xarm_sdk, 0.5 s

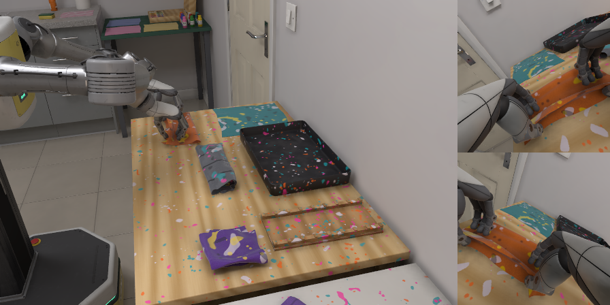R 561 -55 821, 4 16 -99, 100 2 4, 25, tips 15 30 134, 25 71 135, 6 73 135, -11 70 131. L 565 96 820, 4 -15 -99, -100 -1 -4, 26, tips 15 -29 134, 25 -71 135, 7 -72 135, -11 -71 132. Base. Camera 528 -1284 1427, 16 86 -49, 98 -20 -4
right.set_servo_cartesian([561.0, -55.0, 821.1, 177.6, -9.0, 91.3])
right.set_gripper_position(207)
right.move_thumb(15.3, 30.5, 134.0)
right.move_index(24.8, 70.6, 135.3)
right.move_middle(6.5, 73.1, 135.0)
right.move_ring(-11.3, 70.3, 131.4)
left.set_servo_cartesian([565.4, 95.9, 820.4, -177.8, -8.8, -89.8])
left.set_gripper_position(211)
left.move_thumb(15.1, -29.4, 134.1)
left.move_index(24.9, -70.9, 135.4)
left.move_middle(6.5, -71.8, 135.2)
left.move_ring(-11.0, -70.6, 131.6)
base.move(0.0, 0.0, 0.0)

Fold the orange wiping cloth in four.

right.set_gripper_position(164)
right.move_thumb(15.4, 34.2, 133.5)
right.move_index(24.8, 68.1, 135.2)
right.move_middle(6.5, 68.6, 135.6)
right.move_ring(-11.3, 69.0, 131.4)
left.set_servo_cartesian([565.5, 95.9, 820.5, -177.7, -8.9, -89.8])
left.set_gripper_position(172)
left.move_thumb(15.4, -33.6, 133.9)
left.move_index(25.0, -67.4, 135.2)
left.move_middle(6.5, -68.2, 135.0)
left.move_ring(-11.0, -68.6, 131.6)
base.move(0.0, 0.1, 0.0)
